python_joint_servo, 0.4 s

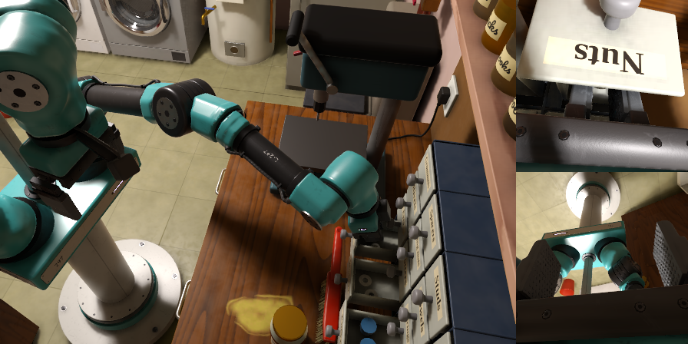R joints -31 13 81 -17 97 30, 498 -183 467, 0 0 -100, 0 -100 0, 94. L joints -17 67 38 -35 61 38, 904 97 145, 42 10 -90, -20 98 1, 18. Camera 843 -404 907, -24 57 -78, 92 38 -1
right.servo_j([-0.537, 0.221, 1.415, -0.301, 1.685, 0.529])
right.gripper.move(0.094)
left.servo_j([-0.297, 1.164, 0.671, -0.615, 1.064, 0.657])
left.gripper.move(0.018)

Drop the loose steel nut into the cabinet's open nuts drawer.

left.servo_j([-0.298, 1.160, 0.677, -0.616, 1.063, 0.659])
left.gripper.move(0.028)
